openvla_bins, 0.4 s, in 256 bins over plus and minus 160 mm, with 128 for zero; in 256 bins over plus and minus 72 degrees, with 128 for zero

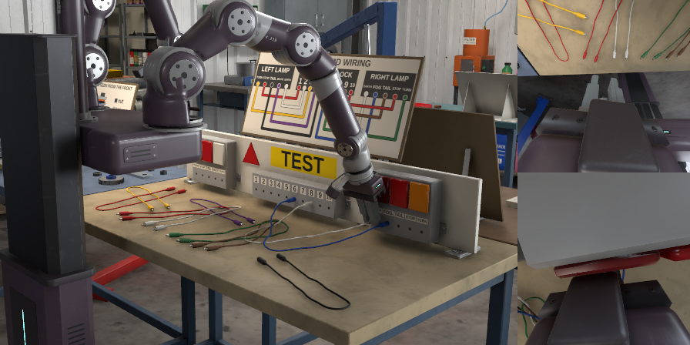R 282 113 1684, 30 83 47, 68 16 -72, 11. L -268 -131 1833, -16 98 12, 48 18 -86, 21. Base. Camera 530, 0 -98 -21

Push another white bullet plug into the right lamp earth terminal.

125 122 126 128 128 128 57 128 128 128 128 128 128 57 128 128 128
